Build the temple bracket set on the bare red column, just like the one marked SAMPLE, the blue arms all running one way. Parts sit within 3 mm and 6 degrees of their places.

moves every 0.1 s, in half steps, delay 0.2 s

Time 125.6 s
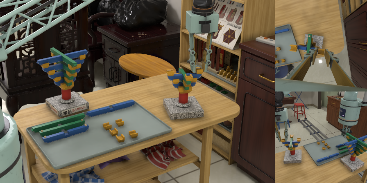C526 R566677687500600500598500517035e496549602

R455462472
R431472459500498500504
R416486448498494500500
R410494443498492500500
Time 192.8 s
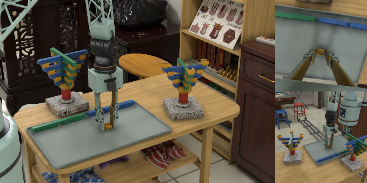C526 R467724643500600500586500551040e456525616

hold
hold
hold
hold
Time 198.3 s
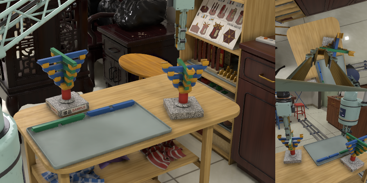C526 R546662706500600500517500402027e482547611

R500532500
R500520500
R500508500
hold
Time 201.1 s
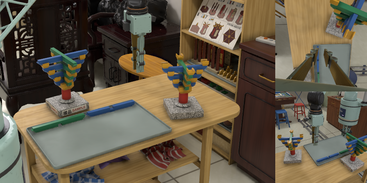C526 R495683691501600501539500408027e457518612

R413552473498486502500
R419556476498490502500
R429554479498492502500
R450550483498494502500
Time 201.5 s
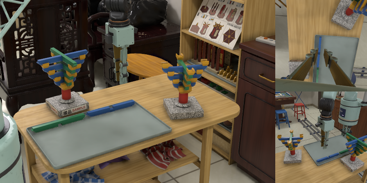C526 R477694685501600501548500412027e448518616

R467546489
R485534493
R496522498
R500508500
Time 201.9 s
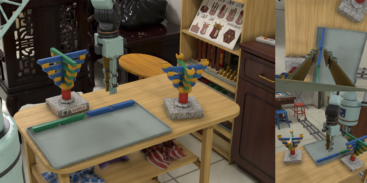C526 R469703683501600500550499413027e445521619

R500504500
hold
hold
hold
hold
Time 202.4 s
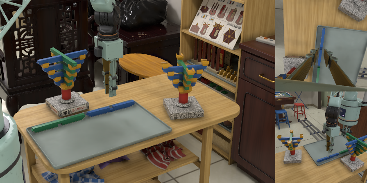C526 R469705683500600500550500413027e446524620

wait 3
R500512500
R500526500
R500546500
R502556500
R502558500
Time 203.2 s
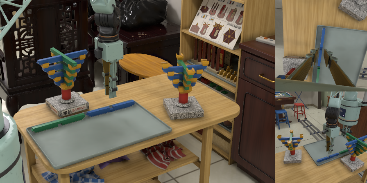C526 R469709683500600500550499413027e446528622

R502554500
R500538500
R500526500
R500510500
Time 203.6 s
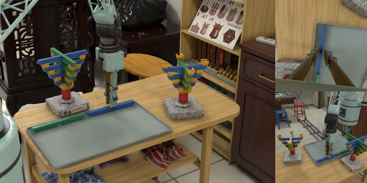C526 R469719683500600499550499413027e448535625

hold
hold
hold
R500502500500500500472
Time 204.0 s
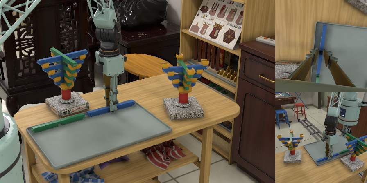C526 R469723683500600500550500413027e448537625

hold
hold
hold
hold
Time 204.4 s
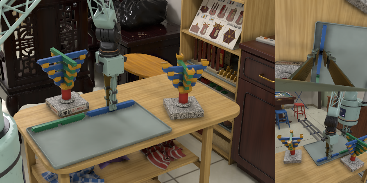C526 R469723683500600500550500413015e448538625

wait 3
R500486500
R500470500
R508442499
R518420500
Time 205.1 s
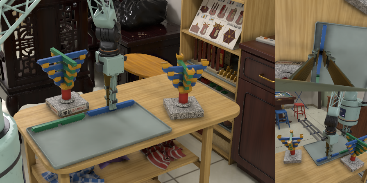C526 R469720683500600500550500413015e448535625

R530402501498504502500
R538396502498508502500
R544396501498512502500
R544394501498512500500
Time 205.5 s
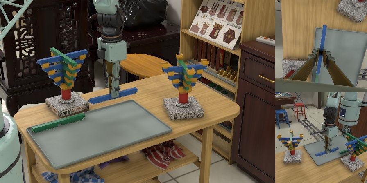C526 R475701683500600501548501412015e449521618

R548396501498512500500
R551398503498510500500
R555402502498510500500
R561404502498512500500
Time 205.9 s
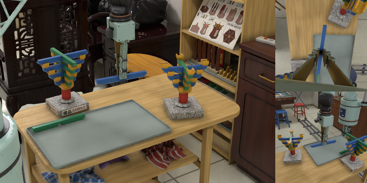C526 R485679683500600501540501408015e452509609

R571410503498512500500
R579420502498510500500
R591432503498510500500
R599446504500512498500
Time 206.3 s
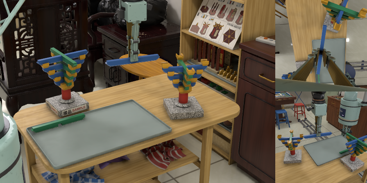C526 R499660683499600500533500405015e457502601

R607464503500512498500
R611478503500512498500
R613492504500512498500
R615502504500510498500
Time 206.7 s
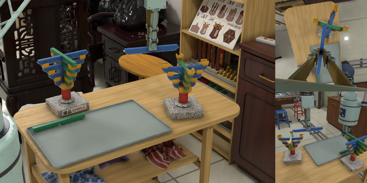C526 R520651683499600500524500403015e467506598

R611512505502508496500
R601518502502508496500
R579526502
R557532502
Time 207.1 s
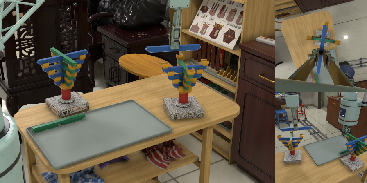C526 R543652684498600499518499402015e480518598

R530530501
R510524501
R498514502502502498500
hold
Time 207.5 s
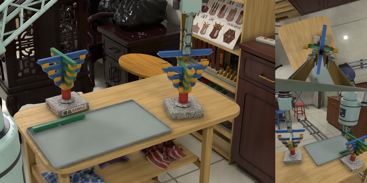C526 R550658684499600499517499401015e485525599

hold
hold
hold
hold
hold
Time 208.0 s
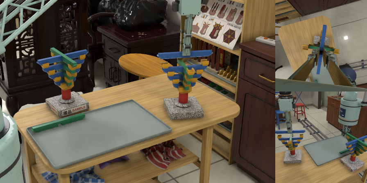C526 R550659684500600500516500401015e485525599

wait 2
R502508500
R502520500
R500528502
R500526502
R500520500
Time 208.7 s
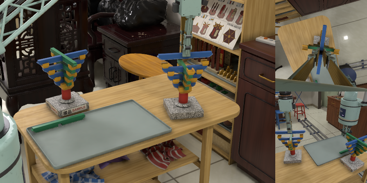C526 R550661684500600500516500401015e485526599

R500516500502498500500
R500510500
hold
hold
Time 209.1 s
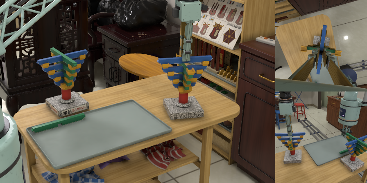C526 R550665684500600500517500401015e486528600

R500500500500500500510
R500500500500500500508
hold
hold
R498498500
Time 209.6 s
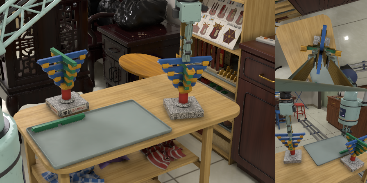C526 R550666684500600500517500401017e486528600

R498488500
R498472498
R489454493
R474446487500500500504
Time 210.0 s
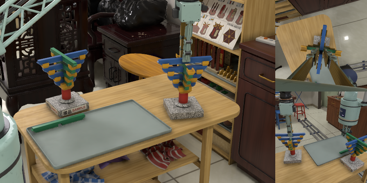C526 R550664684500600500517500401023e485526600

R445454472500498500500
R419476456498496500500
R404496448498494500500
R400506446498492500500
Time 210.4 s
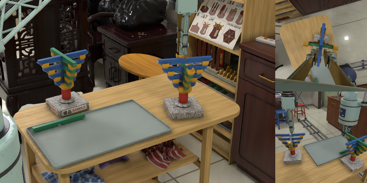C526 R542655680500600501518501402027e478511595

R400516446496492502500
R400520446496492502500
R400524448496492504500
R398524448496492504500
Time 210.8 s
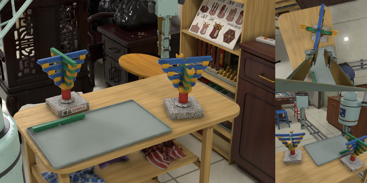C526 R521657669502600502523501403027e467497591

R401526452496492504500
R399532458496492502500
R398534462496492502500
R396536464496490504500
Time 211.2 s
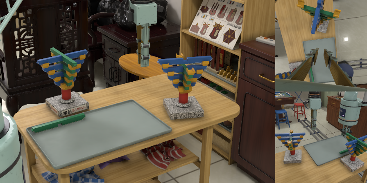C526 R500662659501600502529501404027e457489590

R396536468496490504500
R397538472498492502500
R395542479498492502500
R397544480498492502500
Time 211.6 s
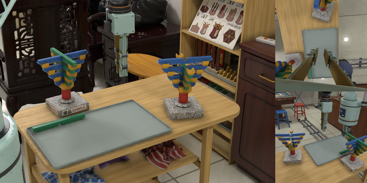C526 R478670652501600501535500406027e447487593

R398546486498492504500
R396546489498492504500
R397550493498490504500
R397552493498490502500
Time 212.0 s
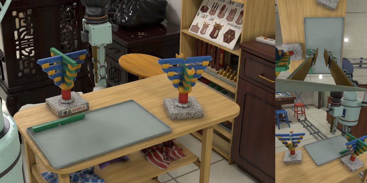C526 R459678649501600501540500408027e439489598

R397550495500492502500
R397550495500492502500
R401554494500492504500
R405560494500492504500
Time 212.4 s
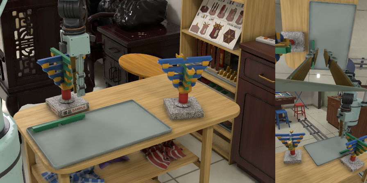C526 R434690647501600500546499411027e422496609

R415568495500492504500
R427570497500492502500
R451568497
R472558499502498502500
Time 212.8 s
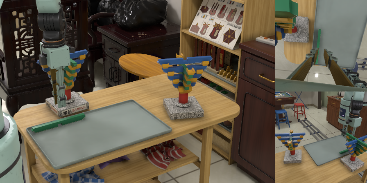C526 R415703647501600499552499414027e410506618

R490542499
R498526498
R500512500
R500504500
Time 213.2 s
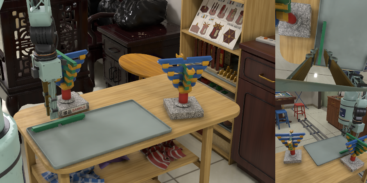C526 R410714647501600499553499415027e407514623

hold
hold
hold
hold
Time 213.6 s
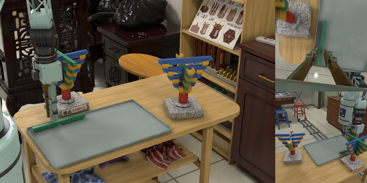C526 R410715646500600500553500415027e408515624

hold
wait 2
R500508500
R500518500
R500530500
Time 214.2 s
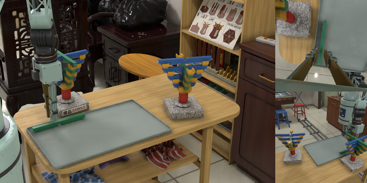C526 R410715646500600500553500415027e408515624

R500534500
R500528500
R500518500
hold
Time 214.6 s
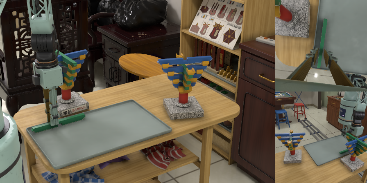C526 R410722646500600500553499415027e408521627

hold
hold
R500500500500500500472
hold
hold
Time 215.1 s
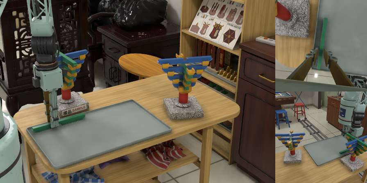C526 R410723646500600500553500415027e408522627

hold
hold
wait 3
R500486500
R500470500
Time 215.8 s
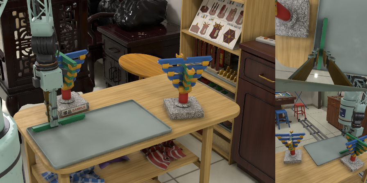C526 R410723646500600500553500415015e408522627

R510442503
R523420506
R543408510498496502500
R562408514498490500500
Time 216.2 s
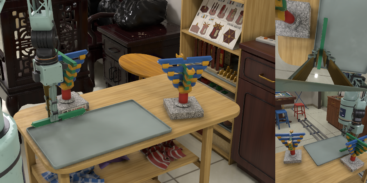C526 R412712647500600501553500415015e409512622

R576414518498484500500
R580418518498478500500
R584422519498474498500
R587426521498472498500
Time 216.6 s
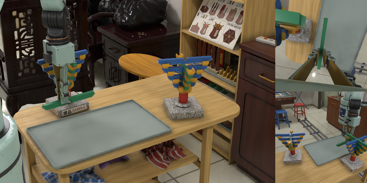C526 R424695650499600501560501420015e417500613

R589426521500472498500
R591428521500474498500
R591426521500474498500
R591428521500474498500
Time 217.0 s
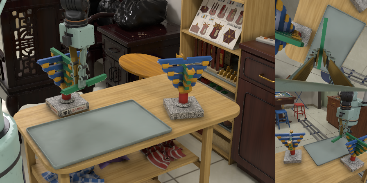C526 R445677654499600500577501436015e430488601

R591432523500474496500
R593436521500474496500
R597442522500472498500
R603446524500472498500
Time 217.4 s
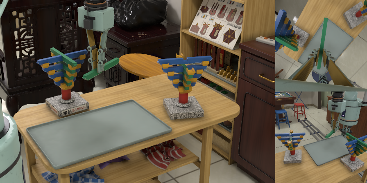C526 R464663658499600500588501452015e439483593

R605454525500474498500
R605460525500474496500
R609468525502474496500
R611474527502474498500
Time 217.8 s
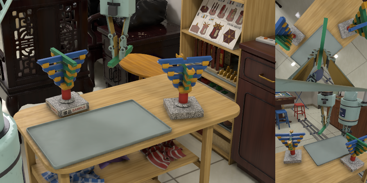C526 R485652663498600499596501471015e449484589

R613484527502474498500
R613490527502474496500
R613496527502472496500
R615500526504472496500
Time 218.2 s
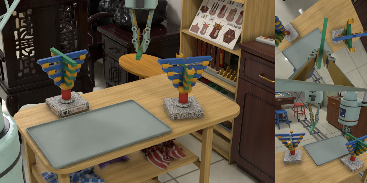C526 R509648668498600499599502490015e461491589

R616504528504474498500
R613506527504476496500
R609510527504480496500
R601518524502486496500
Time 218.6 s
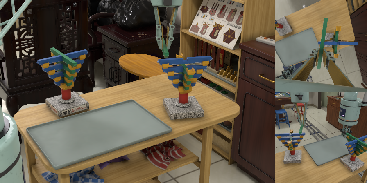C526 R533647673498600499600502510015e474503591

R580526520502492496500
R556534514504496496500
R529530509
R510524503
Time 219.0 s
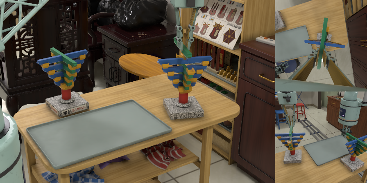C526 R550652677498600499598502517015e485517594

hold
R498506500
hold
hold
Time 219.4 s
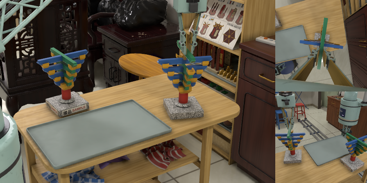C526 R551655677500600500599500517015e485518594

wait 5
R498508500
R498520500
R498532500
R500536500
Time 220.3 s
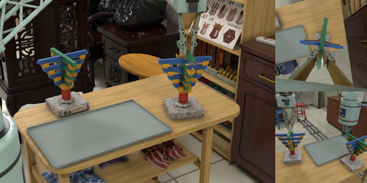C526 R551655677500600500599500517015e485518595

R500530500
R500522500
R500516500
R502514500
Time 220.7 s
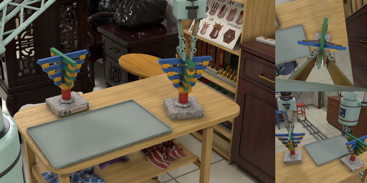C526 R551663677500600500599500517015e486522596

hold
R500502498
hold
hold
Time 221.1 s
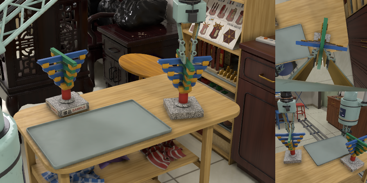C526 R551665677500600500599500517015e487523597

R500500500500500500510
R500500500500500500509
hold
hold
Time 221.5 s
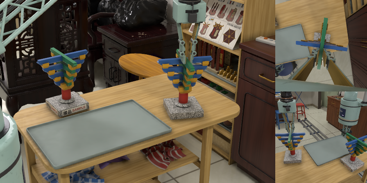C526 R551665677500600500599500517015e487523596

R500498500
R500488500
R500470500
R496440496
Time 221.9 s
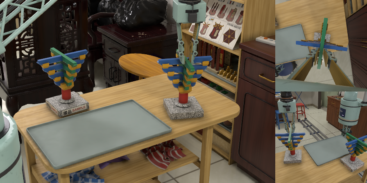C526 R551665677500600500599500517024e487523596

R491416491500500500540
R479408474498500500540
R470418459498500502540
R465436455498500502540
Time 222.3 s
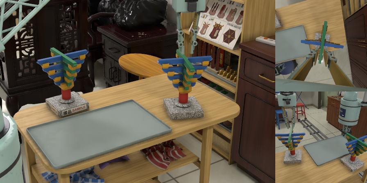C526 R549649675501600501599499517034e483511592

R470452459498500502540
R477474470496500502540
R486486479496500502534
R493494491
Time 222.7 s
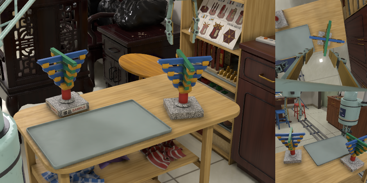C526 R543639666501600501599499517090e477498585

hold
hold
hold
hold
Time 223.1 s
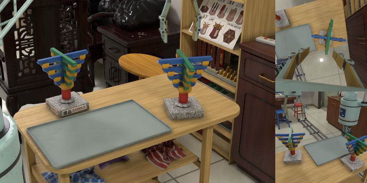C526 R542638665500600500599500517110e477497584

hold
hold
hold
hold
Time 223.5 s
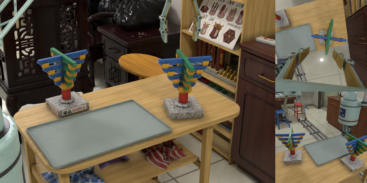C526 R542638665500600500599500517110e477497584

hold
hold
hold
hold
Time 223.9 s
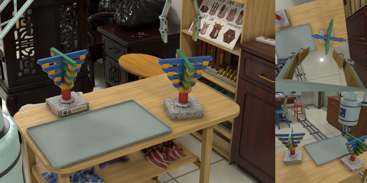C526 R542638665500600500599500517110e477497584

done
